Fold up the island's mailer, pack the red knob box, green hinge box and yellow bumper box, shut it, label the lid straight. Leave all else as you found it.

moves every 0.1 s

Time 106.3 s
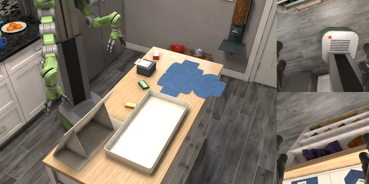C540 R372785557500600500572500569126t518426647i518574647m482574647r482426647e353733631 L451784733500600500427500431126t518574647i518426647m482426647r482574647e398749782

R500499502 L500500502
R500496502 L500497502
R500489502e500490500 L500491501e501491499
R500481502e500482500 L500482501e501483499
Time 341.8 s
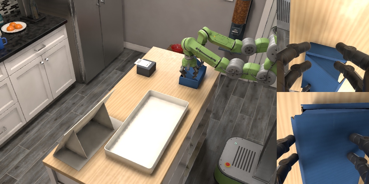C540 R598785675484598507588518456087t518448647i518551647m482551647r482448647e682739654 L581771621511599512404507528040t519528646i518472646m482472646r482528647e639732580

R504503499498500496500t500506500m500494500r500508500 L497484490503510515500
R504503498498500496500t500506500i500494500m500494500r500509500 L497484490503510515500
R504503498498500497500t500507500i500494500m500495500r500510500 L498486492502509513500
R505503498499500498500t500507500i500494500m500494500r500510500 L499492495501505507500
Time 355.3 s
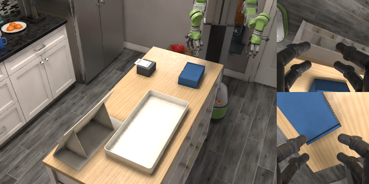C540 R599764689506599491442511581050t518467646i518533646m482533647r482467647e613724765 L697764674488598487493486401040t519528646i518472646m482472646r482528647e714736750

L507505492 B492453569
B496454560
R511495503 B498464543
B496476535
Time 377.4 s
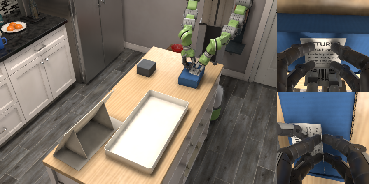C540 R590789668522597490412524541000t518491646i518506647m482506647r482493647e595744748 L603791662466593516458500409025t518520646i518479646m482479647r482521647e666745717

R498499502t500498500i500502500m500502500r500498500
R498499502t500494500i500507500m500508500r500493500 Lt500504502i500499502
R495499503t500488500i500514499m500515499r500488499
R492498505t500490501i500512500m500517499
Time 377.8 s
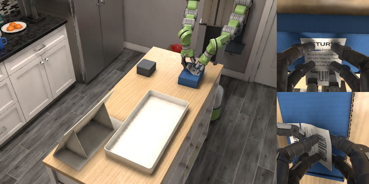C540 R589789669522597490412524541011t518485646i518512647m482511646r482487647e594744748 L603791662466593516458500409025t518520647i518480646m482479647r482521647e666745717

R487497506t500495500m500516499r500493500 L502506501t500504501
R484497508m500514500 Li500498501
R484499509t500501500m500503501
R486500508m500496501 Li500497501
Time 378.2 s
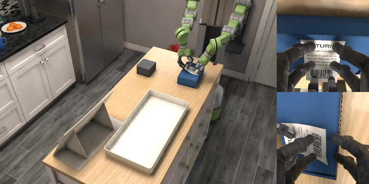C540 R583788671522597489412524541024t518480646i518519647m482526646r482480647e592744750 L603791663466593516458500409026t518522647i518480646m482479647r482521647e666745717

R486497506 Lt501501501
R487493506501500501500
R489482506502500504500m500498500
R492474505502500506500 Lt501501500i500497501
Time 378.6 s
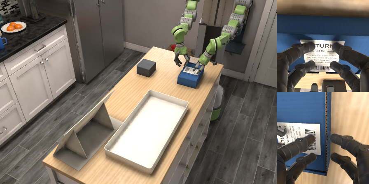C540 R577785674520598490412522541023t518480647i518520647m482521647r482480647e590742751 L603791662466593516458500409026t518521647i518479647m482479647r482521647e666745717

R497479502502500505500
hold
Li500496502
hold
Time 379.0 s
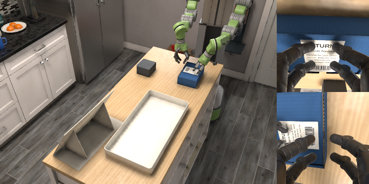C540 R576780674515598492411517542023t518480647i518520647m482520646r482480647e590738750 L603791662465592516458500409026t518522647i518480646m482479647r482521647e666745717

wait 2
Lt501500501
R501500500
Lt501500500
Lt501500500
hold
Li500496501
L503501501
L503491501
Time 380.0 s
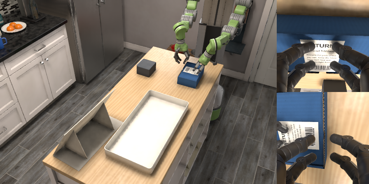C540 R576780674515598492411517542023t518480647i518520647m482520646r482480647e590738750 L603791662466593516458500409027t519522647i518479647m482479647r482521647e666745717

R507501498501503501500t500505500i500495500m500495500r500505500 L506481500t501505500i500490501m500494500r500505500
R519504495503510504500 L511474497t500511500i500489500m500489500r500511500
R528506492504515507500t500505500i500495500m500495500r500505500 L522474493t499515500i500487499m500484500r500516500
R531506491505517508500t500505500i500495500m500495500r500505500 L533475487t499512500
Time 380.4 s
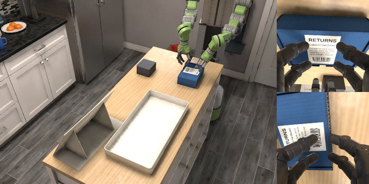C540 R582782672510599494416511553014t518485647i518515647m482516647r482485647e595739748 L607782661466593516458500409048t519531647i518467647m482470647r482530647e668741716

R529507490504516507500t500505500i500495500m500495500r500505500 L540476483
R527509490504515506500t500502500i500498500m500498500r500502500 L542477481
R521512492503511505500t500504498i500492497m500493497r500508497 L542477481
R514514496501506502500t500501500i500498500m500498500r500502500 L541476482500500499500m500499500
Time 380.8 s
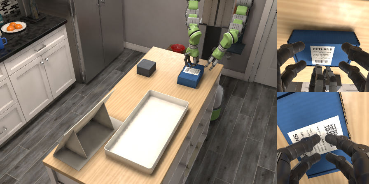C540 R593786668500600500428500569005t518490646i518511646m482511646r482489646e602739743 L624773653465592516458500409060t519538647i518462647m482463647r482537647e675736711

R508515499t500504499i500494498m500495498r500506498 L532481487
R503514501t500507497i500490496m500490496r500510496 L516489495
R501511501t500499501i500502501m500501501r500498501 L504497501
R500508501
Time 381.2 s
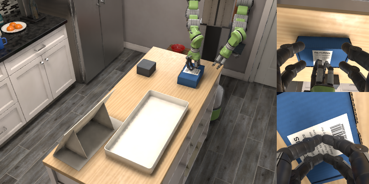C540 R595792667500600500429500571000t518493645i518506645m482507645r482494645e603743743 L633768649466593516458500409060t519538647i518462647m482462647r482537647e679731709

R500506501
hold
hold
hold
hold
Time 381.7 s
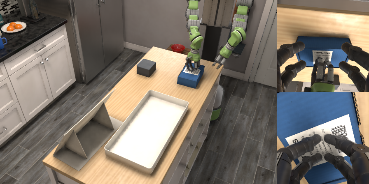C540 R595794667500600499429501571004t518490647i518510647m482510646r482491646e603743743 L632768649466593516458500409060t519538647i518462647m482462647r482537647e679731709

hold
R499499503 L499499502
hold
Rr500499500
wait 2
R500501502
R500504502
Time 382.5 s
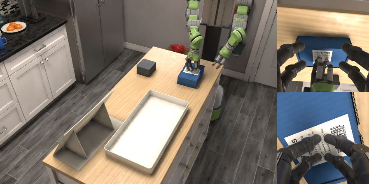C540 R595794667500600499429501571004t518490647i518510647m482510646r482490646e603744744 L632768649466593516458500409060t519538647i518462647m482462647r482537647e679731709

R500506502
R500507502r500500501
Rt500493500i500506500m500506500r500494501
R499506502501500501500t500486500i500511500m500513500r500486501
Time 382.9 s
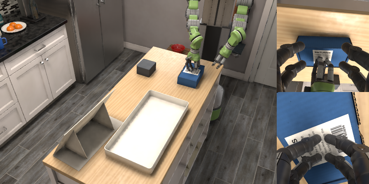C540 R595794667500600499429501571006t518489646i518511646m482511646r482490645e603744744 L632768649466593516458500409060t519538647i518462647m482462647r482537647e679731709

Rt500478500i500518500m500521500r500478501
Rt500471500i500525500m500528500r500469501
R501504502t500468498i500529498m500531498r500464499
Rt500468496i500526498m500530497r500461497
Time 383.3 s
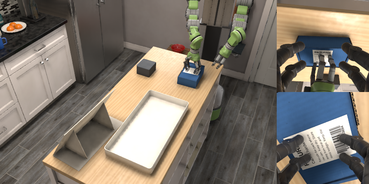C540 R595794667500600499429501571067t518456645i518539646m482542645r482466644e603744744 L632768649466593516458500409060t519538647i518462647m482462647r482537647e679731709

Rt500473497i500517500m500517500r500459496
Rt500495501i500507501m500505501r500466495
Rt500507504m500497503r500477497
R500503502t500511504m500495502r500504503
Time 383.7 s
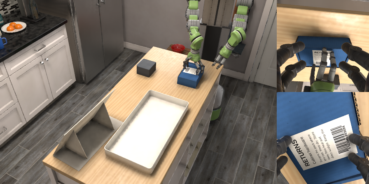C540 R595794667500600499429500571091t518443645i518550646m482553646r482428640e603744744 L632768649466593516458500409060t519538647i518462647m482462647r482537647e679731709

Rt500510502i500497501r500513506
R499505503t500514501i500490500m500489500r500523506
Rt500520500i500481499m500480499r500528503
Rt500524499i500473497m500471497r500533500
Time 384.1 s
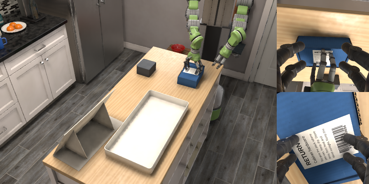C540 R595794667500600498429502571063t518458646i518537646m482539646r482446646e603744744 L632768649466593516458500409060t519538647i518462647m482462647r482537647e679731709

hold
Rt500488501i500516501m500515501r500502501
R498506504r500493501
Rr500489501
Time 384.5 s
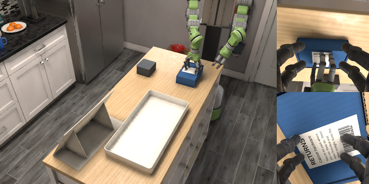C540 R595794667501600498429502571074t518454647i518543647m482542647r482457646e603744744 L632768649466593516458500409060t519538647i518462647m482462647r482537647e679731709

Rt500493500m500512500r500489501
R500505502t500498500m500508500r500489501
Rr500489501
Rt500501500i500501500m500500499r500489501
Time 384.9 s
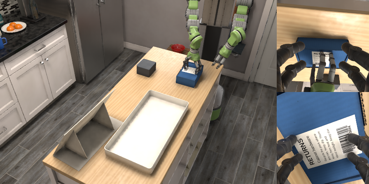C540 R595794667501600499429502570082t518450647i518548647m482552647r482455646e602744744 L632768649466593516458500409060t519538647i518462647m482462647r482537647e679731709

Rm500498500r500488501
Rm500497500r500487501
R500505501r500487500
Rr500487500
R501505501
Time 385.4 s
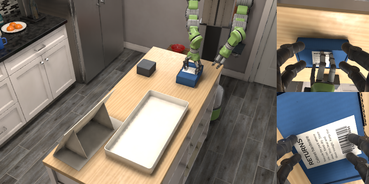C540 R595794667501600499429502570082t518451647i518549647m482549647r482451647e602744744 L632768649466593516458500409060t519538647i518462647m482462647r482537647e679731709

R501504501
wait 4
Rr500493499
hold
Rm500499500r500494499
R501504502r500495500
R501504502r500496500
hold
R501505502t500500499r500497500
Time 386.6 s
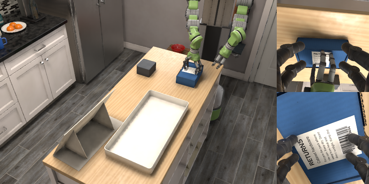C540 R595794667500600498429501571082t518451647i518549647m482549647r482448646e602744744 L632768649466593516458500409060t519538647i518462647m482462647r482537647e679731709

Rr500498501
hold
Rr500499501
Rr500499501
R500498501500499500500r500500501
R500495502500497500500
R499493503500493500500r500502500
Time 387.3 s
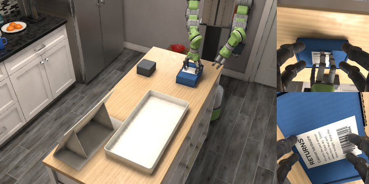C540 R595793667501600498428502569082t518451646i518549647m482549647r482448647e602744744 L632768649466593516458500409060t519538647i518462647m482462647r482537647e679731709

R498495505498487498500r500503500
R496496506497483495500
R496496506496482494500
R497498505497485495500
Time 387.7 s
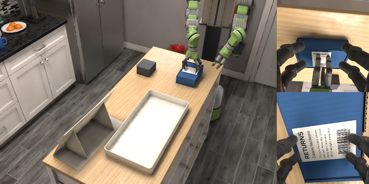C540 R594791668507600495415509552082t518451646i518549647m482549647r482450647e600744747 L632768649466593516458500409060t519538647i518462647m482462647r482537647e679731709

R498502504498490497500
R499505502499494498500
R500507501
R500506501
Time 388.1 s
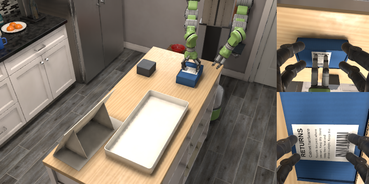C540 R593793669511599494410512543082t518451646i518549646m482549646r482451647e599745748 L632768649466593516458500409060t519538647i518462647m482462647r482537647e679731709

hold
hold
Rm500500501
R500504502
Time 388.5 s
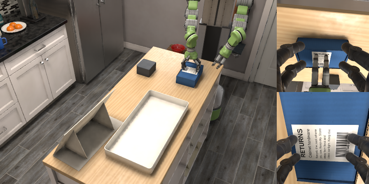C540 R593793669510599495410512543082t518451646i518549646m482549646r482451647e599745747 L632768649466593516458500409060t519538647i518462647m482462647r482537647e679731709

R500496502 L501497502t500505500i500495500m500494500r500506500
R500483502t500500501 L502494503t500511500i500489500m500489500r500511500
R496467506t500494500i500506500m500506500r500495499 L504492503t500514500i500486500m500486500r500515500
R489458514499500500500t500489500i500511500m500511499r500489499 L505491504i500489500
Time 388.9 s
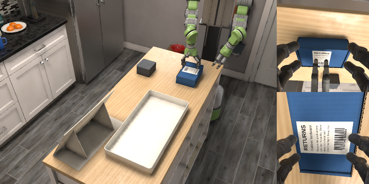C540 R592784670511599494410512543088t518448646i518552647m482551647r482449647e599742748 L633766649466593516458500409083t519550647i518451647m482451647r482549647e679730710

R483456522t500487500i500514500m500514500r500486500 L505490505
R479455526t500489500 L504490505
R477455527m500506500 L503490504
R476455527 L503491503m500499500
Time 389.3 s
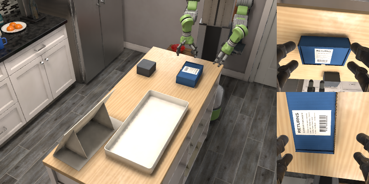C540 R583766680511599493410513543112t518435647i518563647m482564647r482436647e596732754 L635762651466593516458500409090t519553647i518447647m482448647r482553647e680728710

R481464521t500501500 L504491503
R490481511t500501500 L504491504
R498495504 L504493503
hold
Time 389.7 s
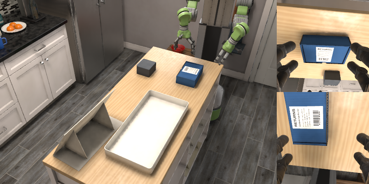C540 R579759684511599494410513543112t518436646i518564647m482564647r482436647e594725757 L636759651466593516458500409090t519553647i518447647m482447647r482553647e681726711

hold
hold
hold
hold
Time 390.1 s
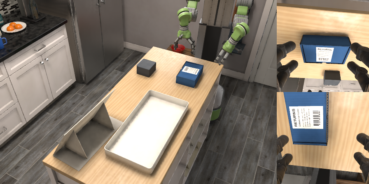C540 R579759684511599494410512543112t518436646i518564647m482564647r482436647e594724757 L636759651466593516458500409090t519553647i518447647m482447647r482553647e681725711

hold
hold
hold
hold
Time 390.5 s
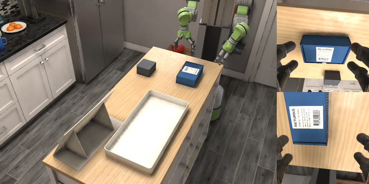C540 R579759684511599494410512543112t518436646i518564647m482564647r482436647e594724757 L636759651466593516458500409090t519553647i518447647m482447647r482553647e681725711

done
